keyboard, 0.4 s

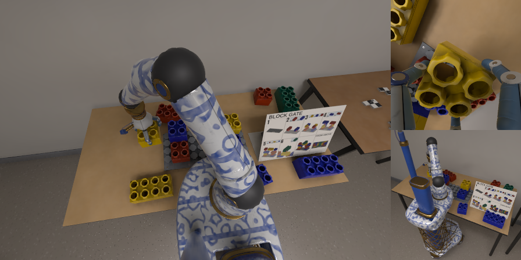R -233 656 368, -1 100 1, -26 -1 97, 109, tips 0 -60 147, 55 31 147, -56 31 147. Base. Head -8 60. Camera 859, 0 87 50, 100 0 0

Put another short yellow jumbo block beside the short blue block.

> d79 r21 s43 e2 x15 middle 1 2 0
